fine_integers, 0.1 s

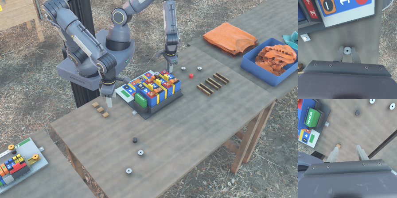R 371 -365 216, 1 0 -100, 34 -94 0, 57. L 417 173 29, 0 0 -100, -78 62 0, 24. Base. Camera 992 -1107 1213, -34 60 -72, 87 49 0
37095,-36538,21587,-30941,-5357,-123,5691,41746,17348,2858,13692,-28264,-23,2434,0,0,0

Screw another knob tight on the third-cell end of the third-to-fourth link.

37057,-36525,21621,-30933,-5357,-134,5691,41849,17106,6900,14057,-28075,-33,43,-3,1,5
